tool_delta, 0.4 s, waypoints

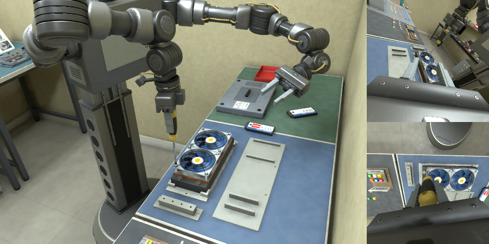R -70 493 758, 0 100 -1, 19 1 98, 33. L 247 481 872, -82 27 -51, -57 -28 77, 46. Base. Camera 717, -4 54 84, 100 7 0

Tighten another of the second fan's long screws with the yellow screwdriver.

R501500496500499428467 L500500500 B500500500
